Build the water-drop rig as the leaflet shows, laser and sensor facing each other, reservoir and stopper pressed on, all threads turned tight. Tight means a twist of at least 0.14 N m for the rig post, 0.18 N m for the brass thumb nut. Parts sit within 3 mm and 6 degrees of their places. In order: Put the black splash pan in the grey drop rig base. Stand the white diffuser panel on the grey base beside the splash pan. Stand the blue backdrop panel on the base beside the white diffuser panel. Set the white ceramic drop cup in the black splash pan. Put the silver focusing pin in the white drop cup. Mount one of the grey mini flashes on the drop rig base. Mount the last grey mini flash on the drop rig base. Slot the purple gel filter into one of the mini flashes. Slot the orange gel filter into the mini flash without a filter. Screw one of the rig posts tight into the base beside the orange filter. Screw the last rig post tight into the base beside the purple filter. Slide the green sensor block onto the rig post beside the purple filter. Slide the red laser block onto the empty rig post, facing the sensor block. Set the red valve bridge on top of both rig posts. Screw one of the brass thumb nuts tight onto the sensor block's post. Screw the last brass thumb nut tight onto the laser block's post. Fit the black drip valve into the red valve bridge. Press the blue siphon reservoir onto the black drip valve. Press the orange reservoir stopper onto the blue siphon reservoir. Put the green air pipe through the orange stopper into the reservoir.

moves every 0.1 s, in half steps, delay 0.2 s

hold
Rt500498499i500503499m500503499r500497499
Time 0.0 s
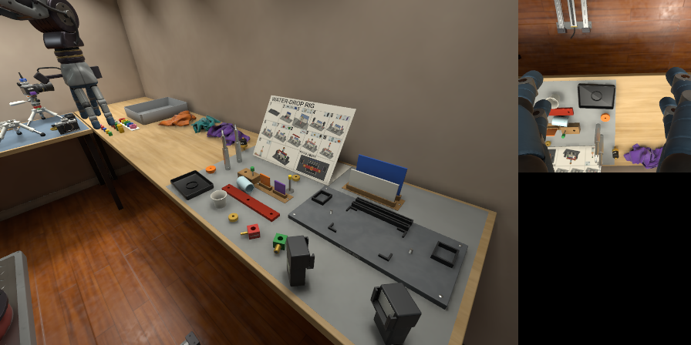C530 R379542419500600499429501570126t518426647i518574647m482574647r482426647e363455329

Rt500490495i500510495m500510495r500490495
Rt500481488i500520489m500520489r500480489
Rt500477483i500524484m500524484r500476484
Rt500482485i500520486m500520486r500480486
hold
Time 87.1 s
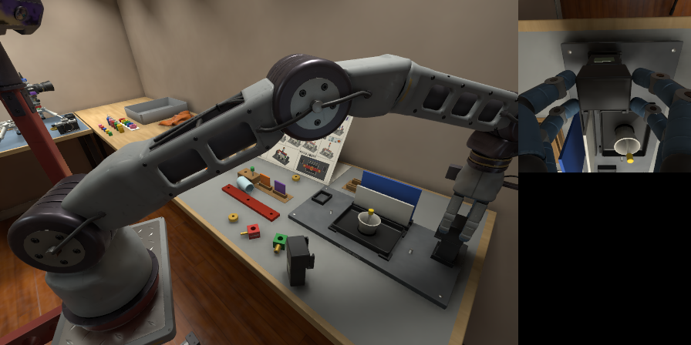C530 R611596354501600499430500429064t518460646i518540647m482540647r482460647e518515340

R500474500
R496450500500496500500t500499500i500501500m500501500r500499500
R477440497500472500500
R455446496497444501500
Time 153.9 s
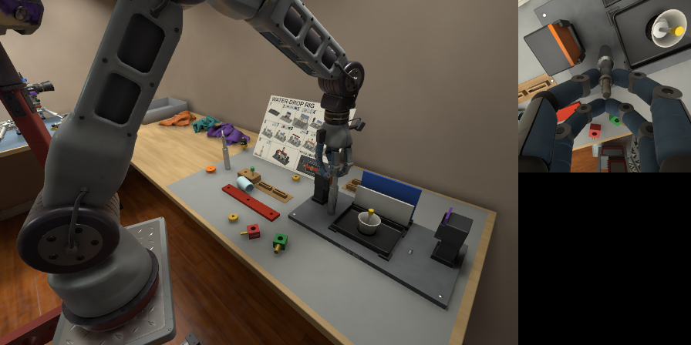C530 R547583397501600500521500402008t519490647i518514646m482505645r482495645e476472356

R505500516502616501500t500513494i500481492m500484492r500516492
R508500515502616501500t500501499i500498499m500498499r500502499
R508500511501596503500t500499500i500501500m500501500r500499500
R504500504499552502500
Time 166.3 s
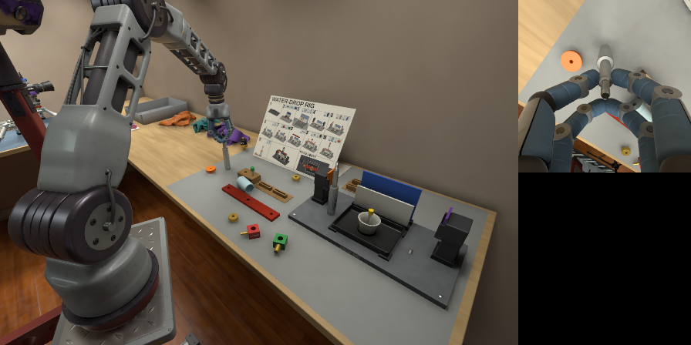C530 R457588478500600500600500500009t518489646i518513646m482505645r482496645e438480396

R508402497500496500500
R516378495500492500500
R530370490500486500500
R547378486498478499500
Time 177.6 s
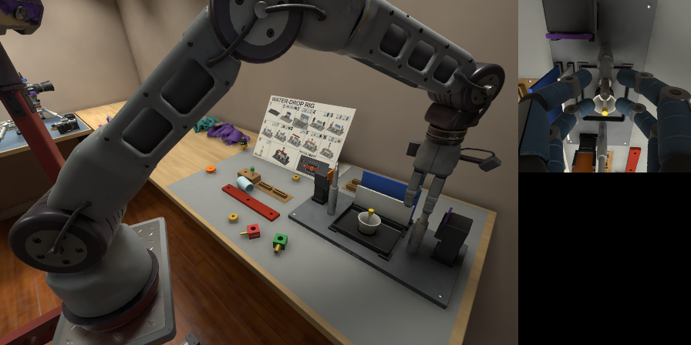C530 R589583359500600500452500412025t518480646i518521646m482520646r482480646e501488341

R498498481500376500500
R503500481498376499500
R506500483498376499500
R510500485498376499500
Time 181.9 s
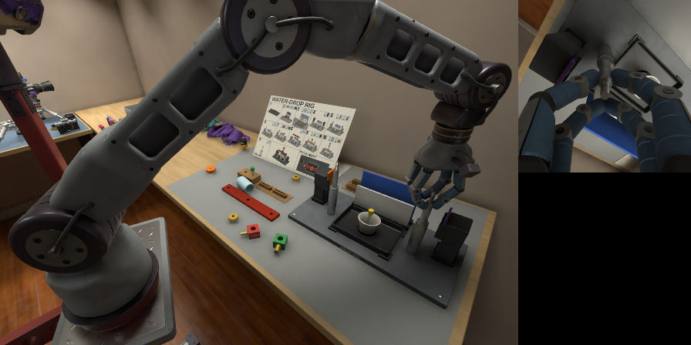C530 R593583361500600500400500509009t518489646i518513645m482504646r482494646e504493342

R513498487502624501500
R511498483502624501500
R507498481500624500500
R501498480500624500500
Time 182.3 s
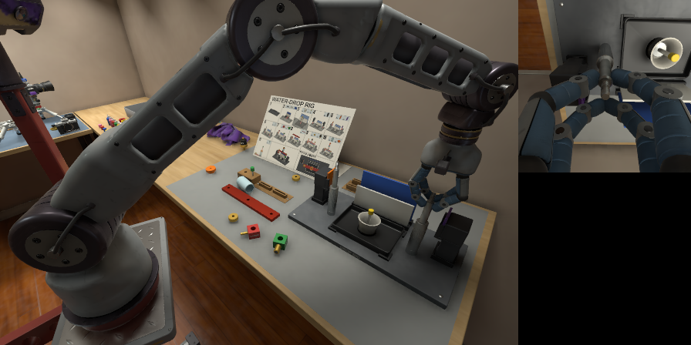C530 R596583359500600501443500582008t518489646i518513645m482504646r482494646e506495341

R496498480502624501500
R494498481502624501500
R491498482501624503500
R487498485502624501500
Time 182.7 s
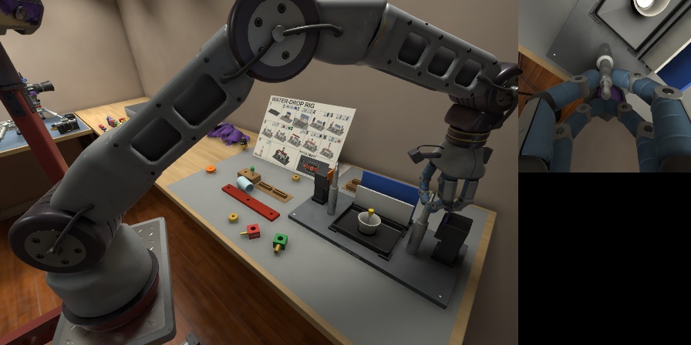C530 R597583355501600500529499596008t518489645i518514646m482504646r482494646e506494339

R484498487502624501500
R481498493502624501500
R479498496502624501500
R479498501502624501500
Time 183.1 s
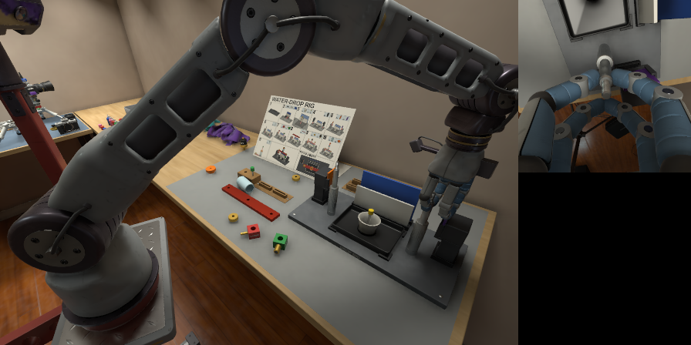C530 R594583352500600500593500537008t519489645i518514646m482504646r482494646e504491338

R482498504502622501500
R484498510502622501500
R485498513502624501500
R488498514502624501500
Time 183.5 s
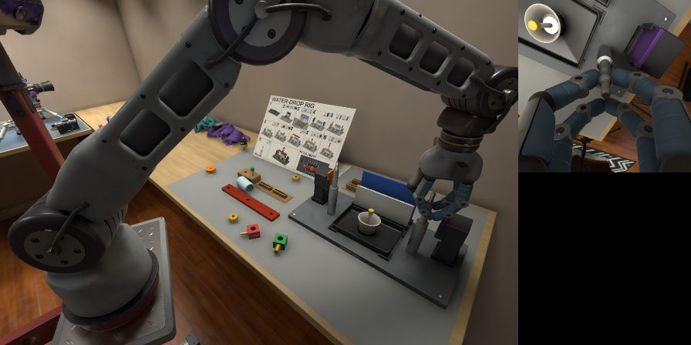C530 R590583353500600500587500451008t519489646i518513646m482504646r482494646e501488339

R492498516502624501500
R497498519502624501500
R500498518500624500500
R504498518500626500500
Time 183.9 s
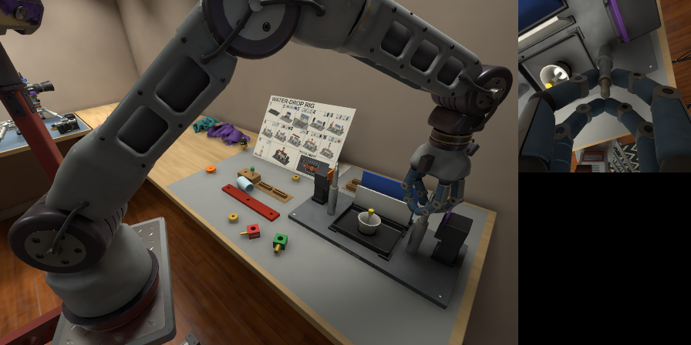C530 R588583356500600500517500401008t519489646i518513646m482504646r482494646e500488340

R508498515502626501500t500515493i500477489m500476486r500522487
R513498513502624501500t500505498i500492497m500491496r500508496
R513498509500616500500t500500499i500501500m500501500r500500501
R511498505500574500500t500500499r500499500
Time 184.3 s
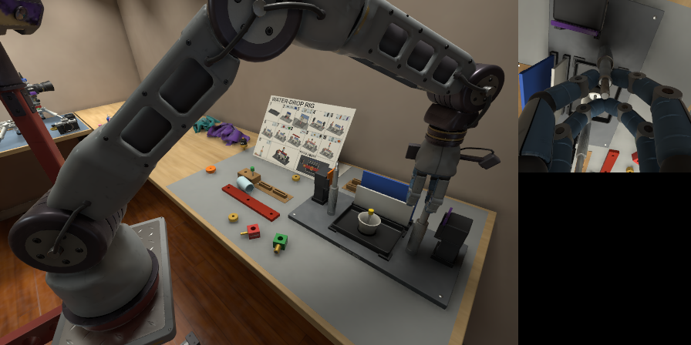C530 R589583360500600500433500426009t518488646i518513646m482504646r482494646e502490342

R504500502500530500500t500500499i500501500
Rt500499500m500500499r500500499
Rt500497500i500502499m500502499r500498499
Rt500493501i500507500m500508500r500492500
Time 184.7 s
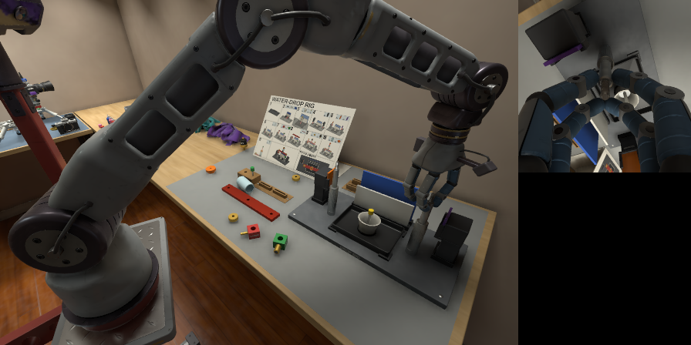C530 R591583361500600500407500462013t518486646i518515646m482506647r482492646e503491342

Rt500491500i500508500m500512500r500489500
Rt500495501i500506501m500512501r500490501
hold
R499502502t500502500i500499500
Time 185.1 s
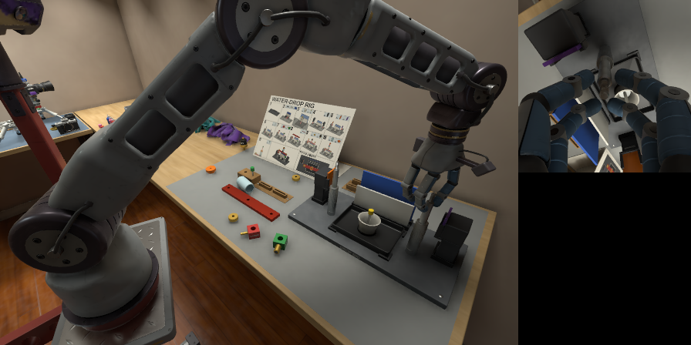C530 R591583361500600500408500462027t518479646i518521646m482514646r482485646e503491342

Rt500501500i500498500r500498500
Rt500501500
hold
R496500498500472500500
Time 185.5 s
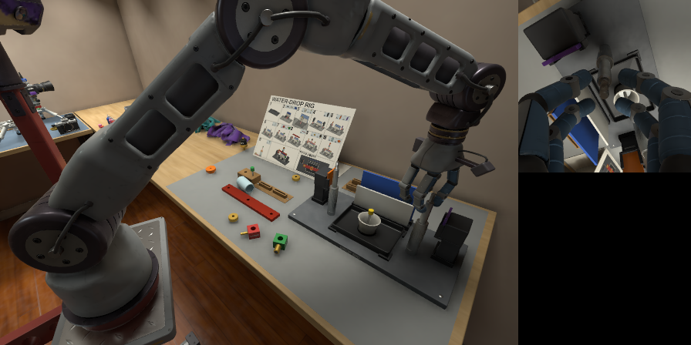C530 R591583361500600500408500462026t518479647i518521646m482520647r482480646e503491342

R492500494500426500500
R487498489500392500500
R487498487499378497500
R490500484499376497500
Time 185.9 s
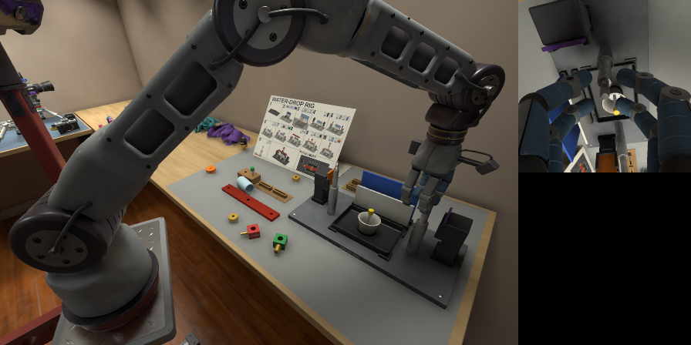C530 R589583360500600500433500425025t518480647i518521646m482520647r482480646e502489342

R494502481498376499500
R498500481497378501500
R503498481498378499500
R508500484500376500500
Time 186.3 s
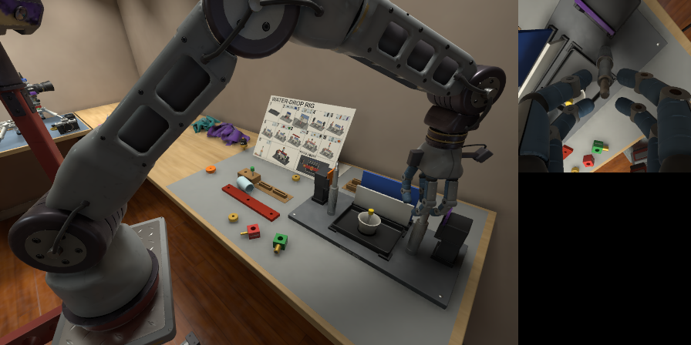C530 R588583356500600500517500401025t518480647i518521646m482520647r482479646e500487340

R510500485500376500500
R513500487498376499500
R516500490498376499500
R518502496498376499500
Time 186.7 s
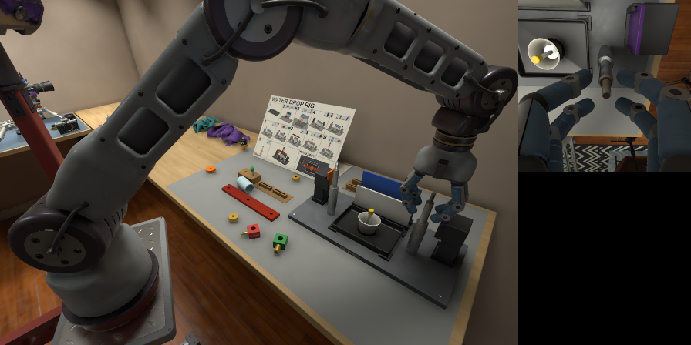C530 R590583353500600500587500451025t518480647i518521646m482520647r482479646e501488338

R519502498498378499500
R519498503498378499500
R517500506498376499500
R515500510498376499500
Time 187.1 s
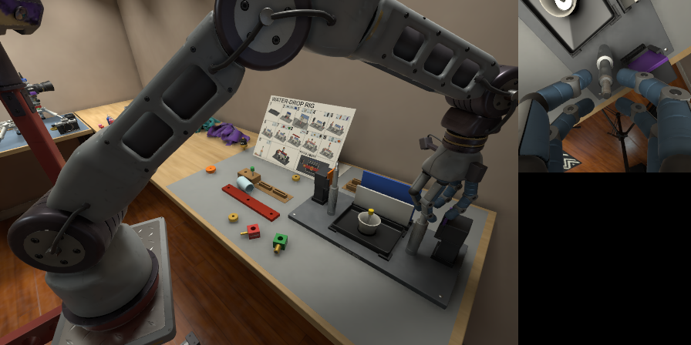C530 R594583352500600500593500537025t518480647i518521646m482520647r482479646e504492338

R513500513498376499500
R510500516498376499500
R504500518498376499500
R500500518497378501500t500504500i500497500m500496500r500503500
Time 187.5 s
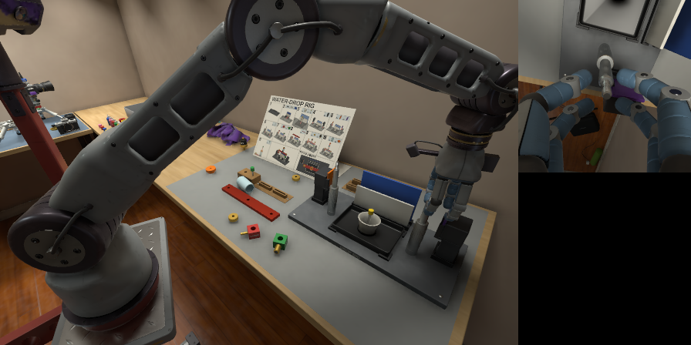C530 R597583355501600500529500596025t518480647i518521646m482520647r482479646e506494340

R497500519497378501500t500505500i500496500m500495500r500505500
R496500518500376500500t500505500i500496500m500494500
R492498516500376500500t500505500i500496500m500494500r500505500
R487500513498378499500t500505500i500496500m500494500r500505500
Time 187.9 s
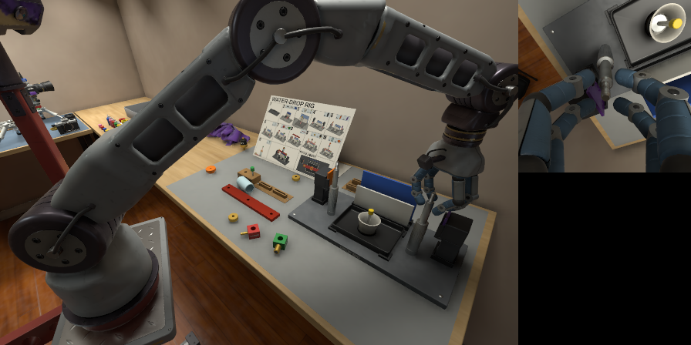C530 R596583359500600500444500583018t518484647i518518646m482516647r482483646e506495342

R484500510498378499500t500505500i500496500m500494500r500505500
R486500506500402500500t500501500i500496500m500494500r500505500
R492500503500444500500t500500499i500501500m500494499r500505500
R497500501500480500500m500495500r500505500
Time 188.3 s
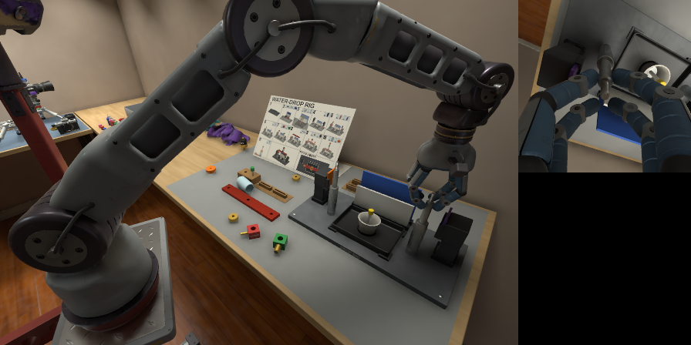C530 R593583361500600500401500514012t518487647i518515647m482509647r482488647e504493342

R500500500i500501500r500505500
Ri500499500m500499500r500503500
Rt500509497i500487495m500488494r500512494
Rt500517493i500475489m500477486r500522487
R503500499500526500500t500522488i500468482m500469479r500530480
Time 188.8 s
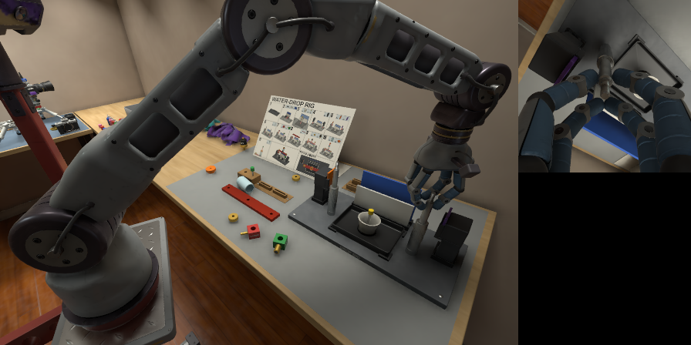C530 R593583361500600500400500506012t518487646i518515647m482506647r482493647e504492343

R511500496500574500500i500469483
R515500492502610501500t500522488
R515500487502622501500t500521489
R512500486502624501500
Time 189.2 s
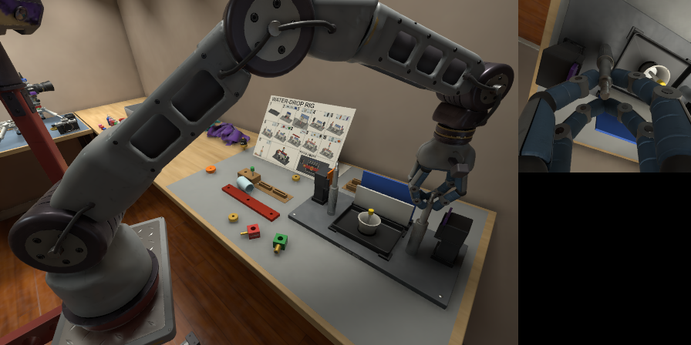C530 R595583360500600500413500549008t518489646i518513646m482504646r482494645e505494342

R508500484500624500500
R504500482500624500500
R501500480502624501500
R496500480502624501500
